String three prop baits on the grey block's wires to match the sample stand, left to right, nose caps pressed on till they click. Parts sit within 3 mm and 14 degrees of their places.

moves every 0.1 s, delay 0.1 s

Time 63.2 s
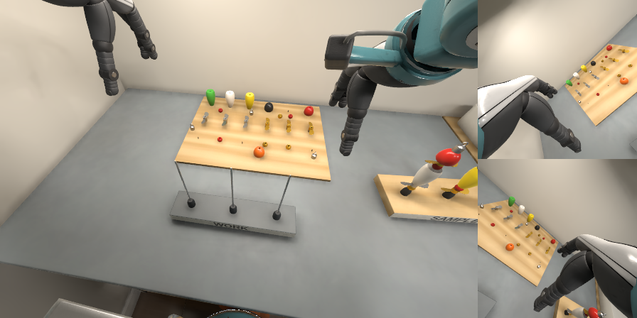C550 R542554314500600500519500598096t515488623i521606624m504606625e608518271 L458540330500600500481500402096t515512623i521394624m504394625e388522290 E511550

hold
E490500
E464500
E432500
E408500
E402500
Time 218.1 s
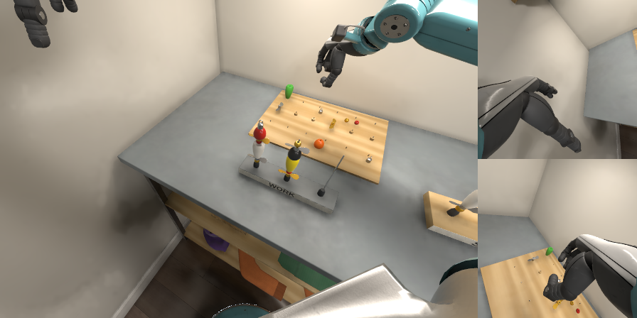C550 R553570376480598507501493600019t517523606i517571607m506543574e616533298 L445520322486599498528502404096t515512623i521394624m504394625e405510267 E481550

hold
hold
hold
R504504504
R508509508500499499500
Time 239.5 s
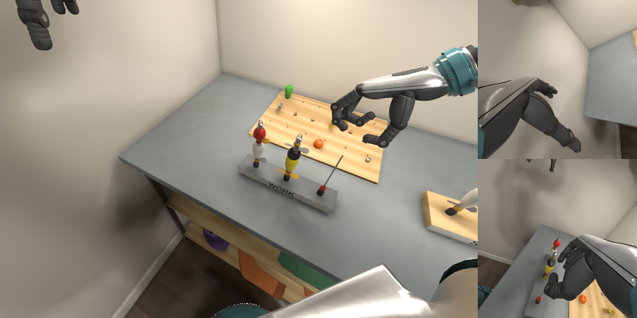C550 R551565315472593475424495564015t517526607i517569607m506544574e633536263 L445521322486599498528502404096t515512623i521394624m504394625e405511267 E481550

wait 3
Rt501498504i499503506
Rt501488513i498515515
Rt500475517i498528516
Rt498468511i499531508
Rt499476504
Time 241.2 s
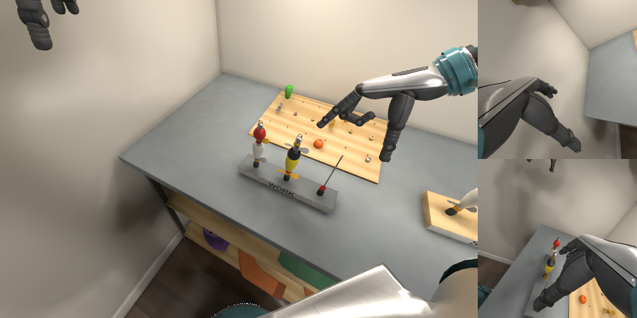C550 R551565315472593474424495564072t516487623i515605624m506544574e633536263 L445521322486599498528502404096t515512623i521394624m504394625e405511267 E481550

R498503518500503500500t499513502i500487502
R498506529500508500500t499515501i500484501
R498509535500513500500t500511500i500489500
R497510539500517500500t500509499i500490499
R497510540500519500500t500511500i500496500
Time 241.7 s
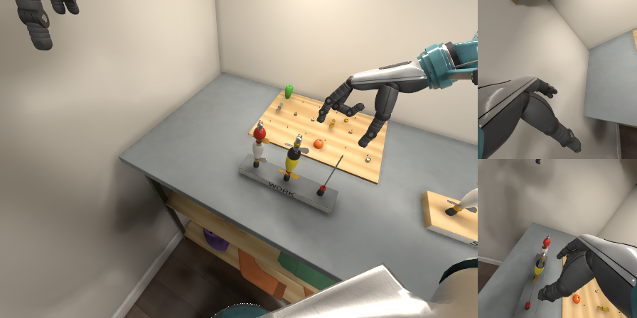C550 R550567326470592477431495572048t515503625i515589625m506544574e632536269 L445521322486599498528502404096t515512623i521394624m504394625e405511267 E481550

R497510541500520500500t500505500i500495500
R497511541500520500500t500504500i500496500
R497511540500520500500t500499500i500499500
R497511540500520500500t501507500i501493500m501500499
R497511540500520500500t500501500i500499500m501500500
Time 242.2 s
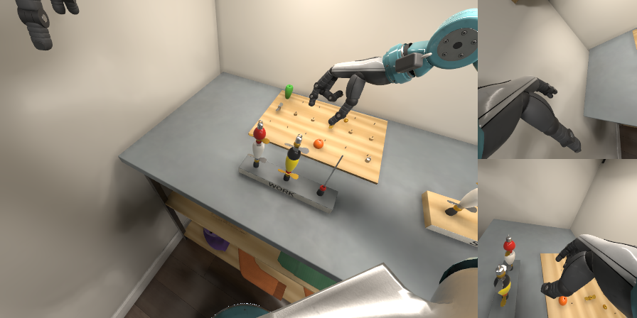C550 R548573348463592488459496591036t515511625i515581625m506544574e627538281 L445521322486599498528502404096t515512623i521394624m504394625e405511267 E481550

R496511541500520500500t500503500i500496500e486504526
R496511541500521499500t500499500i500502500e484501527
R496510541501521499500e482501527
R497510540501520499500e480505527
R497510540500520500500
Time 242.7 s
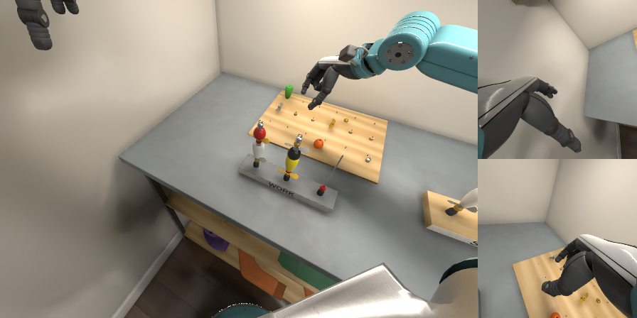C550 R546578369462592500494497600032t515514625i515579625m507544574e620539294 L445521322486599498528502404096t515512623i521394624m504394625e405511267 E481550

R496511540500520500500
R496511541500520500500
R496511541500521500500
R496510541500521500500
R496511540500520499500
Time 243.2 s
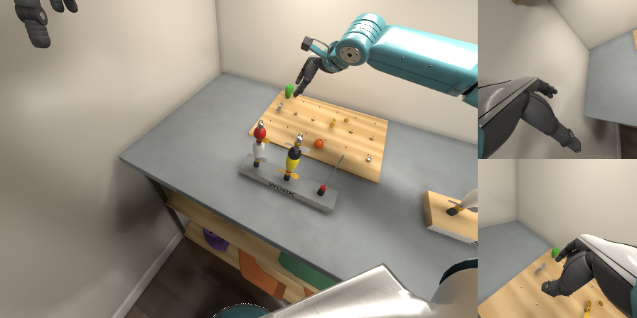C550 R544584391464592513529498596033t515513625i515580625m507544574e606542308 L445521322486599498528502404096t515512623i521394624m504394625e405510267 E481550

R496511541500520499500
R497512542500520499500
R498514542500518500500e449503520
R501518536501512500500e455504514
R504519528501506499500
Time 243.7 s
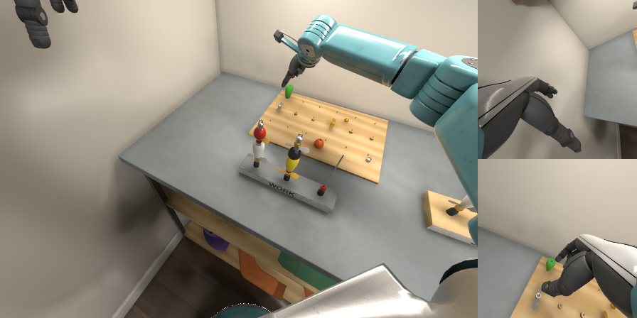C550 R543591413470593523560499580033t515513625i515580625m507544574e583546320 L445521322486599498528502404096t515512623i521394624m504394625e405511267 E481550

R506518518
R505513510
R504507504
R502503502
R501502501
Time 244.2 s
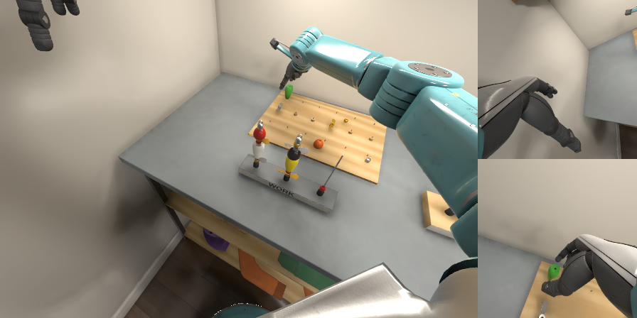C550 R545599422472593525564499577033t515513625i515580625m507544574e571549323 L445522322486599498528502404096t515512623i521394624m504394625e405511267 E481550

hold
hold
hold
R505506505t500505500i500495500
R510513509
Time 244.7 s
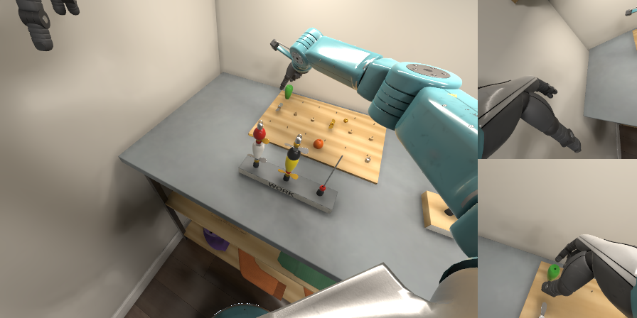C550 R545599422472593525564498577033t515514625i515580625m507544574e571549323 L445521322486599498528502404096t515512623i521394624m504394625e405511267 E481550

R511517509t500505500i500495500
R507516506t500505500i500495500
R504511503i500495500
R501507501t500504500i500495500
Rt500505500i500495500
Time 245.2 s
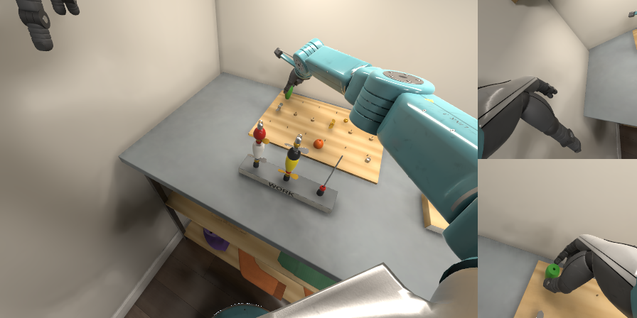C550 R549606425472593525564498577021t515521625i515571625m507544574e564552323 L445521322486599498528502404096t515512623i521394624m504394625e405511267 E481550

R500501500t500505500i500495500
Rt500505500i500495500
Rt500505500i500495500
R500496500t500504499i500497499
R500491500t500507498i501493498m500500497
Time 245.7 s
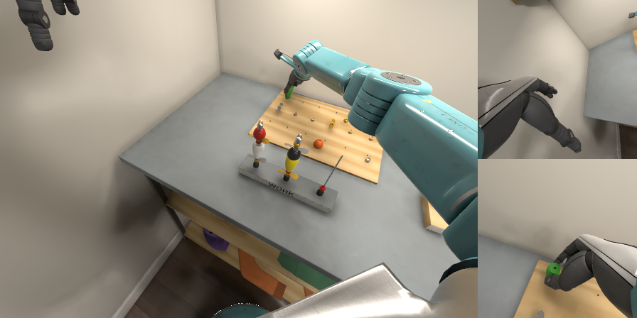C550 R549607425472593525564498577015t516525625i515567626m507544574e563553323 L445521322486599498528502404096t515512623i521394624m504394625e405511267 E481550

R500484498t500511497i501490497
R501479494m500500497
R502475484500497500500t501511497i502489497m500500497
R502474474500493501500i502489497m500500497
R504477466500488501500m500500497e557489484
